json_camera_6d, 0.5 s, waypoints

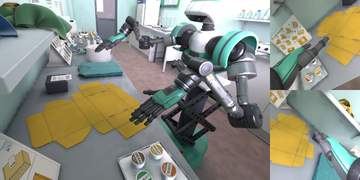R -132 -217 835, -15 87 46, -88 9 -46, 30, tips 56 104 74, 27 144 96, 5 153 102, -18 145 97, -39 119 90. L 85 98 498, -7 86 50, 95 -10 31, 62, tips 103 -70 64, 27 -141 100, 5 -153 102, -18 -145 98, -39 -121 87. Base. Camera 1244, 7 -86 -50
{"right": {"position": [-0.132, -0.217, 0.835], "rotation": [0.449, 0.479, -0.754, -0.880, 0.094, -0.465], "gripper": 0.030, "thumb": [0.056, 0.104, 0.074], "index": [0.027, 0.144, 0.096], "middle": [0.005, 0.153, 0.102], "ring": [-0.018, 0.145, 0.097], "little": [-0.039, 0.119, 0.090]}, "left": {"position": [0.085, 0.098, 0.498], "rotation": [-0.318, -0.494, 0.809, 0.945, -0.103, 0.309], "gripper": 0.062, "thumb": [0.103, -0.070, 0.064], "index": [0.027, -0.141, 0.100], "middle": [0.005, -0.153, 0.102], "ring": [-0.018, -0.145, 0.098], "little": [-0.039, -0.121, 0.087]}, "base": [0.000, 0.000, 0.000]}

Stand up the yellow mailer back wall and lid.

{"right": {"position": [-0.132, -0.217, 0.835], "rotation": [0.449, 0.479, -0.754, -0.880, 0.094, -0.465], "gripper": 0.030, "thumb": [0.055, 0.105, 0.074], "index": [0.027, 0.144, 0.096], "middle": [0.005, 0.154, 0.102], "ring": [-0.018, 0.145, 0.097], "little": [-0.040, 0.123, 0.085]}, "left": {"position": [0.085, 0.098, 0.498], "rotation": [-0.318, -0.494, 0.809, 0.945, -0.103, 0.309], "gripper": 0.095, "thumb": [0.123, -0.017, 0.040], "index": [0.027, -0.143, 0.097], "middle": [0.005, -0.154, 0.102], "ring": [-0.018, -0.145, 0.098], "little": [-0.039, -0.121, 0.088]}, "base": [0.000, 0.000, 0.000]}
